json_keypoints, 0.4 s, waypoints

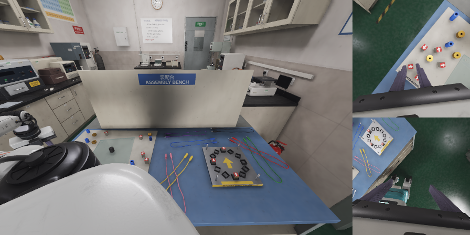R 335 -163 524, 0 0 -100, 0 -100 0, 128. L -162 808 74, -3 20 -98, 98 19 1, 33. Base. Head 54 32. Camera 123 72 575, 50 68 -53, 81 -59 0
{"right": {"points": [334.7, -163.5, 644.3, 334.8, -89.4, 524.4, 334.8, -237.4, 524.3]}, "left": {"points": [-157.9, 784.0, 191.4, -135.7, 813.5, 74.2, -187.7, 803.3, 73.8]}, "base": [0.0, 0.0, 0.000], "head": [0.938, 0.558]}

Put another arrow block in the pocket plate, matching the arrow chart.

{"right": {"points": [334.8, -163.4, 644.5, 334.8, -89.4, 524.5, 334.8, -237.4, 524.5]}, "left": {"points": [-161.0, 782.0, 152.7, -139.6, 812.1, 35.5, -191.5, 801.5, 35.2]}, "base": [0.1, 0.0, 0.000]}
